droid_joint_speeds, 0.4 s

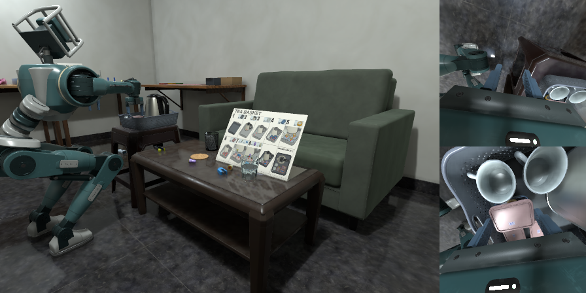R joints 87 -7 -83 49 -97 94 -27, 543 62 585, 0 0 -100, 99 -15 0, 87. L joints 85 62 -73 126 95 -102 -35, 359 242 637, 0 0 -100, 99 -15 0, 45. Torso joints 17. Base. Camera -555 -1354 817, 81 53 -26, 55 -84 -1

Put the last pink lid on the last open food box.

[-0.03, 0.00, -0.02, 0.00, -0.01, -0.03, 0.00, 0.23, 0.00, 0.00, 0.00, 0.00, 0.00, 0.00, 0.00, 0.59, 0.000, 0.000, 0.000, 0.000]
